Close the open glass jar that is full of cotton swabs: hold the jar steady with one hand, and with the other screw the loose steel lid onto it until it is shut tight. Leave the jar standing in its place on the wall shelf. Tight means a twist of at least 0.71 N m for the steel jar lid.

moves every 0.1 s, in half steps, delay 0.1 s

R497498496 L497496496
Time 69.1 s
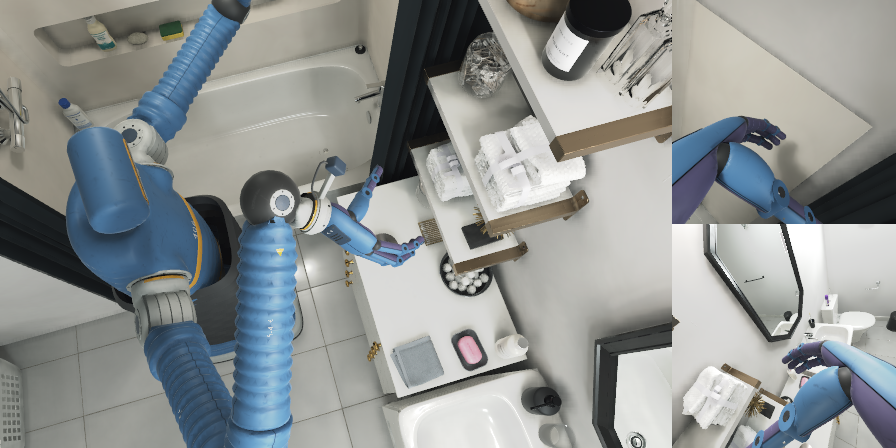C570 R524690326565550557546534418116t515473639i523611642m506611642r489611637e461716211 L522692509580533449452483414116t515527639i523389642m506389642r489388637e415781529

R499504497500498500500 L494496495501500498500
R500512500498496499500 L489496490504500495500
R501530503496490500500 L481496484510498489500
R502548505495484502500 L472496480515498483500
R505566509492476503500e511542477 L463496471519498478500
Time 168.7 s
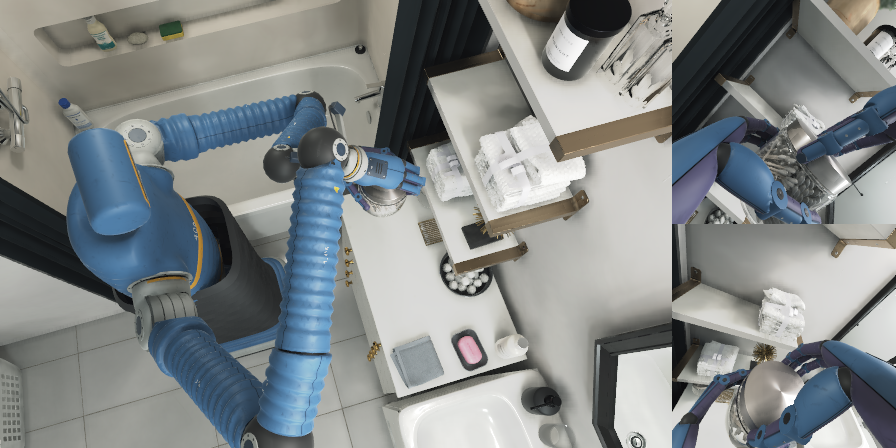C570 R522728359510597524597496476097t516489642i523600643m506602642r489598637e472707233 L522741359575500434434500425103t512515642i522397642m505396642r489395637e471824465

R496496503499538502500e492468536
R496496503500538500500
R496496503498538499500
R496494503497538501500
R498496504499538502500
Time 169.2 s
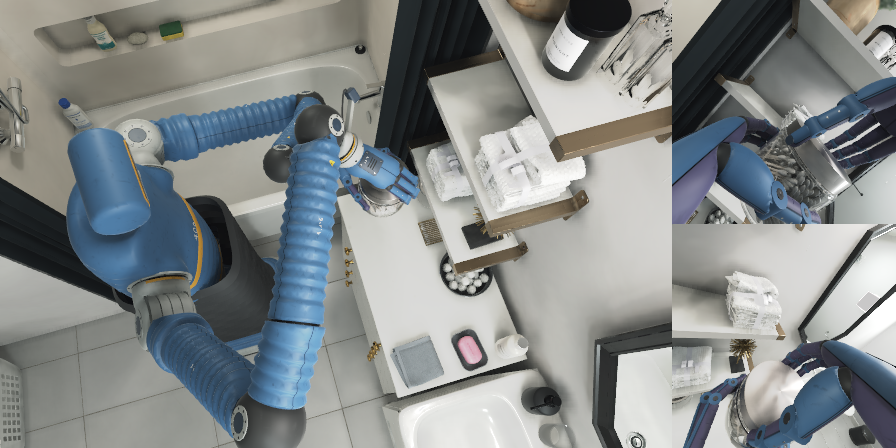C570 R523728359516597520583498444097t516489642i523600643m506602642r489598637e470699243 L522741359575500434434500425103t512515642i523397642m505396642r489395637e471824465

R498496504499536502500e496476540
R497496501497534501500e485468541
R497494501497532501500e473460543
R496494500498530499500e475464539
R496494503498528499500t507542499m499485499
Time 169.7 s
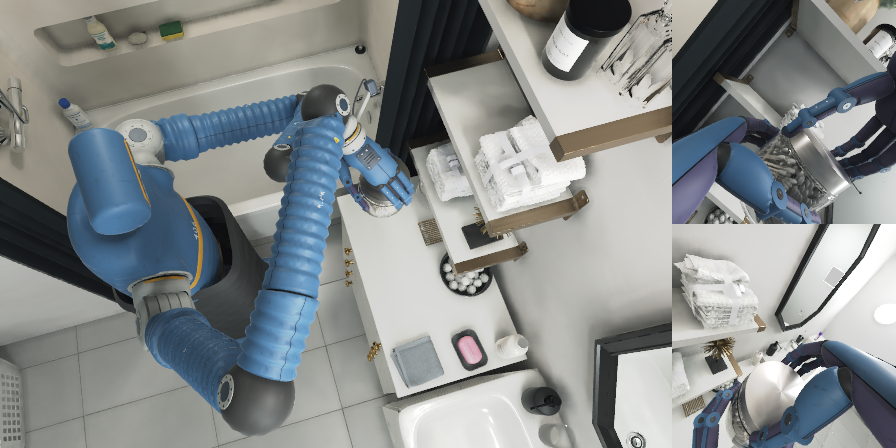C570 R523729359519597515565499424096t512489642i524599643m507602642r490599637e466692250 L522741358574500433433500426103t511515642i522398642m505396642r489396637e471824465

R497496501499524502500
R500498500499522502500t510542499
R500496500497518501500 Lt505455503r500507501
R497496501498514499500t511542499r500491501
hold
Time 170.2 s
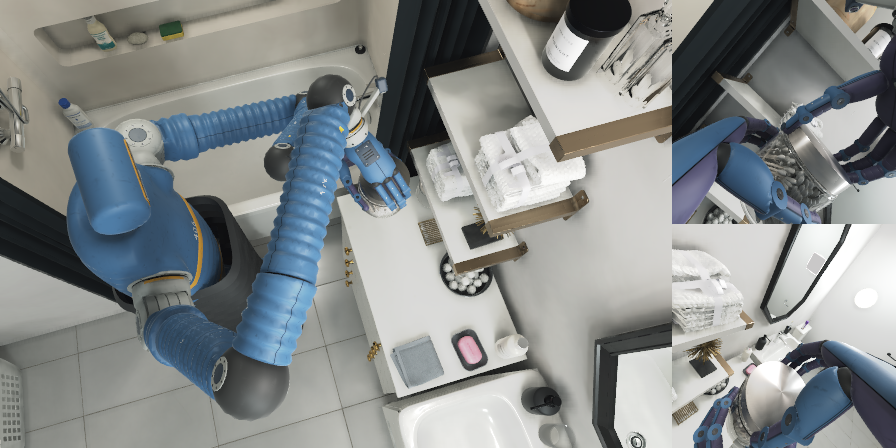C570 R524728359521597512552499415096t511490642i524599643m507602642r490599637e464689255 L522741358573500432432500427103t512515642i523398642m505397642r489396637e471824465

Rt512542499i496476499
hold
Rt512540500i496477499m498486499r499493500
Rt506519502i498489501m499493500r500497500
Rt499500500i501500500m501500500r500501500
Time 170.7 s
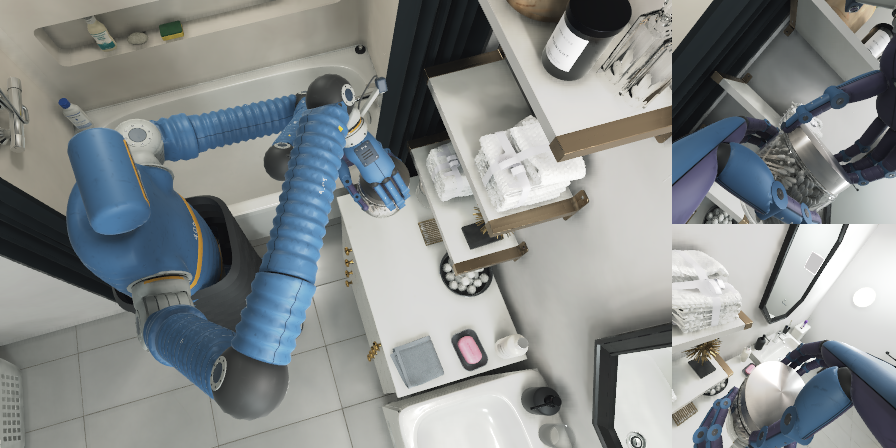C570 R523728359521597512552499414096t513489642i524599643m506602642r490599638e464689256 L522741358573500432432500427103t512515642i523398642m505397642r489396638e471825466

Rt499500500i500501500m500501500
Rt500500501i500501500m500501500r500501500
Ri499501500m500502500r500501500
Rt501501501i500502500m500502500r500502500
Rt501497500i500506500m500505500r500506500
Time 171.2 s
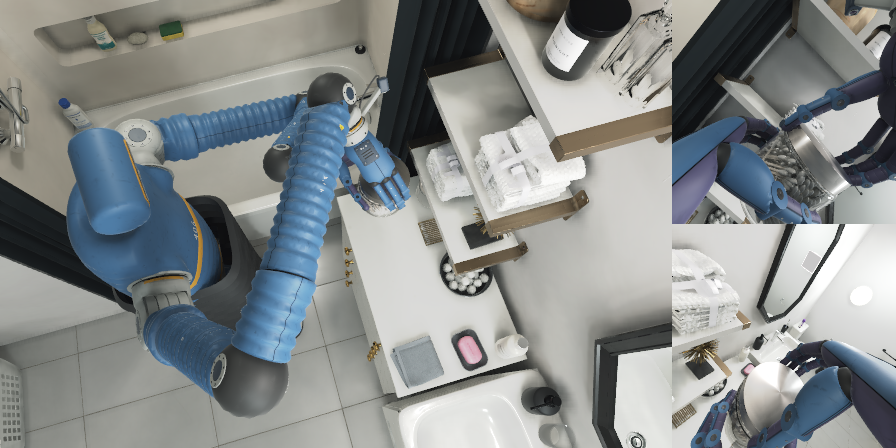C570 R523728359521597511550499413103t511485642i524601643m507604642r490601638e464688256 L522741359575500434434500425103t512515642i522398642m505396642r489396638e471824465

Rt503490497i499510500m500507500r500510500
Rt504488496i499507500
Rt504491497
Rt501497499m499501500
hold
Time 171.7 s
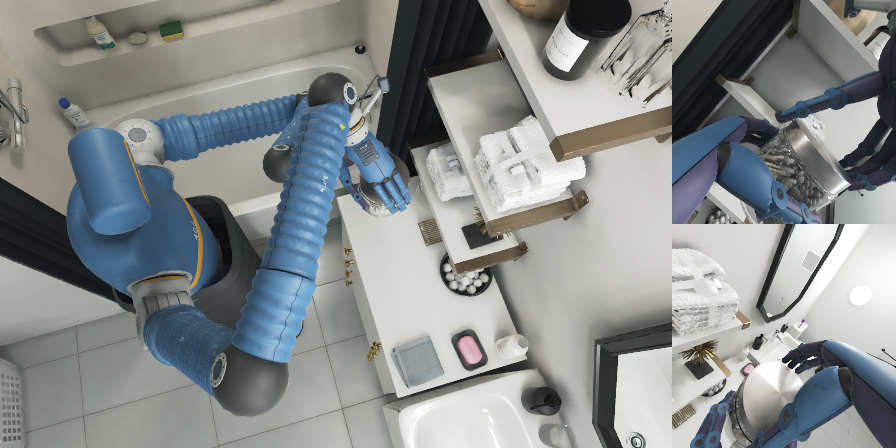C570 R524728359521597511549499413116t515473639i523611643m506611643r490611638e464688257 L522741359575500434434500425103t512515642i522397642m505396642r489396638e472824465

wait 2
R495492502
R495484502
R497472501e496494509
R498460499e491490509
R503454488 L498492508500498500500
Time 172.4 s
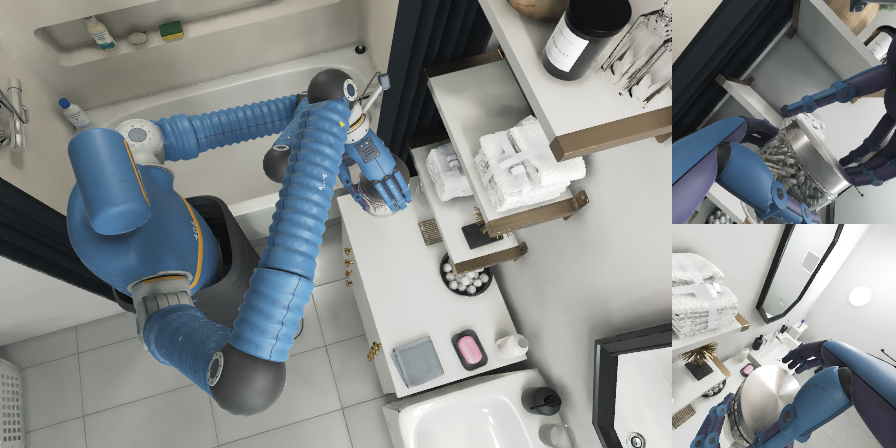C570 R524725358521597511549499413116t515473639i523611643m506611643r490611638e463687257 L522741359575500434434500425103t512515642i522397642m505396642r489396638e472824465

R511456472 L503490517500496500500
R521464452 L514488531500492500500
R528472440 L526484548498486499500e490494526
R531476435 L539478563498482499500e487490532
R530478437 L546474575498478499500t506455503r500506500e487488532
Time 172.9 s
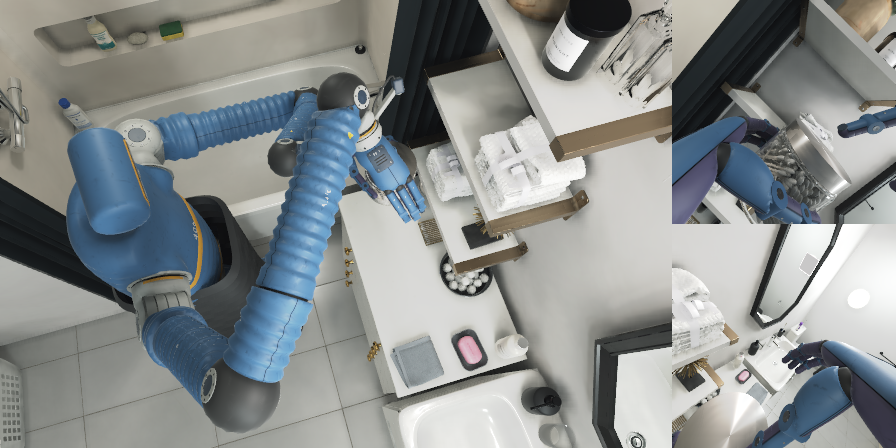C570 R530716347521597511549499413116t515473639i523611643m506611643r490611638e461688251 L527739367580499440440500420103t512515642i522398642m505396642r489396638e470823468

R521480450 L550472581498476499500e488486530
R513486468 L551474580497474501500e492484527
R505490485 L553476579497472501500e495482520
L557476576498472499500e498482510
L561478571498470499500e501482507
